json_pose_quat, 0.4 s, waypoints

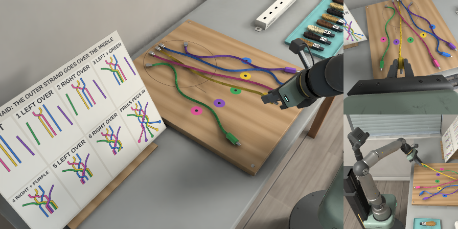R 371 232 120, 62 -12 -78, -19 -98 0, 17. Camera 184 870 751, 41 -52 -75, -79 -61 0
{"arm": {"position": [0.371, 0.232, 0.120], "rotation": [0.031, 0.938, -0.090, 0.332], "gripper": 0.017}}

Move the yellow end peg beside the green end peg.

{"arm": {"position": [0.376, 0.279, 0.075], "rotation": [0.049, 0.920, -0.125, 0.367], "gripper": 0.000}}
